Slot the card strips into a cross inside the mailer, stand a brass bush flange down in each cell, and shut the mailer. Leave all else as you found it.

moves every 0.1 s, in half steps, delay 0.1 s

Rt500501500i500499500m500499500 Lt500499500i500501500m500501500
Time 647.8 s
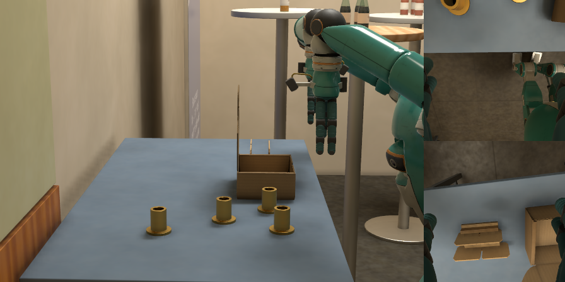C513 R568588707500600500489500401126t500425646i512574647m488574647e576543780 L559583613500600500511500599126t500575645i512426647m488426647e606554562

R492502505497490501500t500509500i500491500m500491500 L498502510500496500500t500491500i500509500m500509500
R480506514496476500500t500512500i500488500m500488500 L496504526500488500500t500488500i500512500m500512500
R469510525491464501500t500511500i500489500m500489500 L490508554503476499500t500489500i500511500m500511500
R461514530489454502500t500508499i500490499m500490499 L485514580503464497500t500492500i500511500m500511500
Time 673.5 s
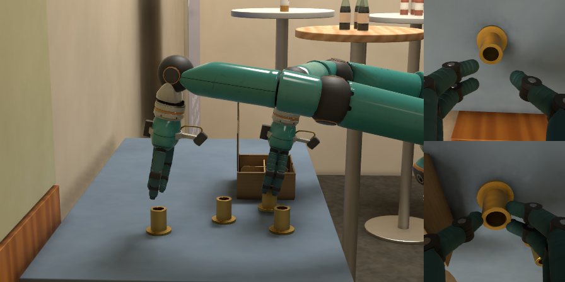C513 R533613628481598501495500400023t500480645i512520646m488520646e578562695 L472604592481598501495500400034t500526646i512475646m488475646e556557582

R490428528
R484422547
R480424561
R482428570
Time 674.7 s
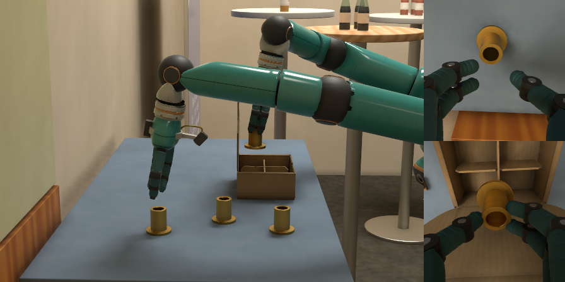C513 R527591673481598501496500400023t500480645i512520646m488520646e580551731 L472603592481598501495500400034t500526646i512475646m488475646e556557582

R499524533
R500512515
hold
hold
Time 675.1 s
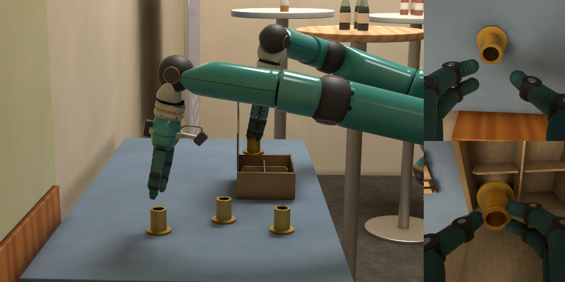C513 R527595679481598501496500400023t500480645i512520646m488520646e581554738 L472603592481598501495500400034t500526646i512475646m488475646e556557582

hold
R502498501
R499504502 L503506503t500502500i500497500m500497500
R493514504 L507520504
R491532503 L507530504t500502500i500498500m500498500
R496554501 L505536504
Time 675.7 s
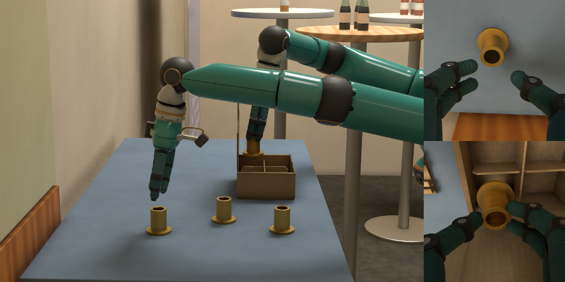C513 R526597680481598501496500400023t500480645i512520646m488520646e581555738 L473605592481598501495500400037t500527646i512473646m488473646e557558580

R498566501 L503536503
R499564502 L502532501
R500548500 L500522500
R501532498 L500512500
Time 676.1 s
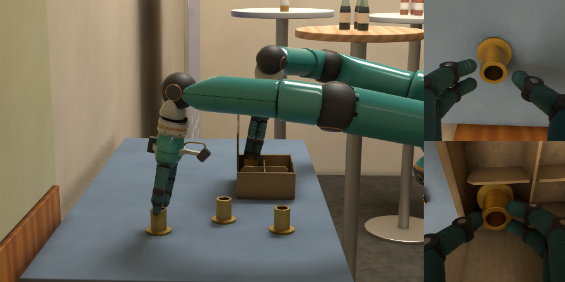C513 R525610680481598501496500400023t500480645i512520646m488520646e580562740 L473613593481598501495500400039t500528646i512473647m488473646e557560576

R500516500 L500506500
hold
hold
hold
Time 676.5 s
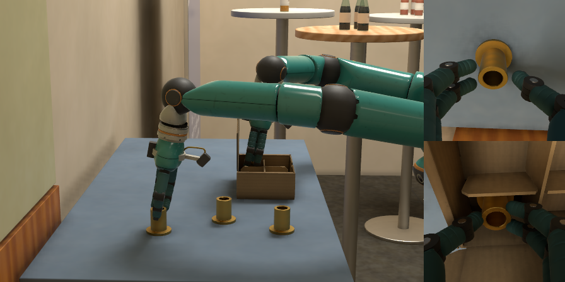C513 R525614680481598501496500400023t500480645i512520646m488520646e579564741 L473615593481598501495500400039t500528646i512473647m488473646e557561576

R502500501t500508497i500494498m500494498 Lt500495500i500505500m500505500
Rt500499500i500499500m500499500
R500500500t500498500i500501500m500501500 Lt500495500i500505500m500505500
Rt500498500i500502500m500502500 Lt500495500i500505500m500505500
Lt500495500i500505500m500505500
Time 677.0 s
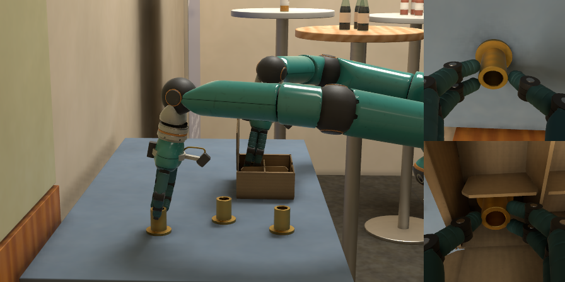C513 R526614680481598501496500400026t500478645i512521646m488521647e579564741 L473615593481598501495500400030t500524646i512477646m488477646e557561576

Lt500499500i500501500m500501500
Lt500493497i500504498m500504498
Lt500487495i500509497m500509497
Lt500483493i500512496m500512496
Lt500484494
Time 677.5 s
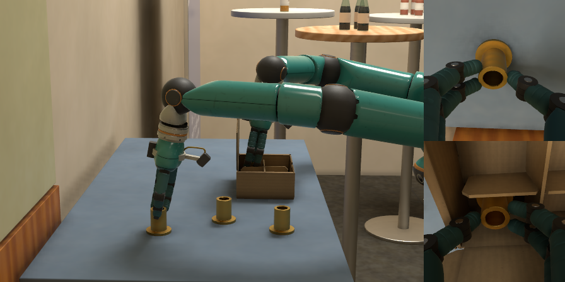C513 R526614680481598501496500400029t500477645i512523646m488523646e579564741 L473615593481598501495500400025t500521645i512479646m488479646e557561576

R500492500 L502490501i500512496m500512496
R500476500e503482497 L502474501e502498499
R503454503498494499500t500501499e506472500 L516456509m500513496e509474490
R505434510499486498500t500499500e509470505 L539444524
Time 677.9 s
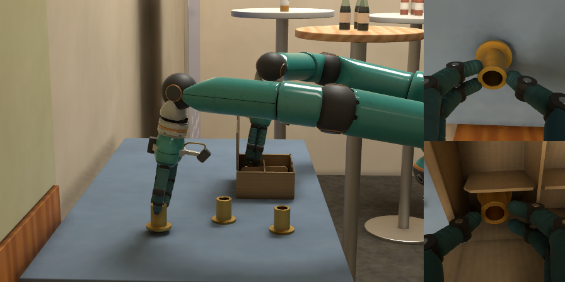C513 R525611680481598500496500400029t500477645i512523646m488523646e580563741 L474611593481598501495500400025t500521645i512479646m488479646e557560576

R509426519499472498500e514468515 L564440538500502500500
R513428527496458499500m500501500 L581448545500504500500
R514440529497452497500 L591462545501506498500
R510444530496450499500 L594466549501506498500
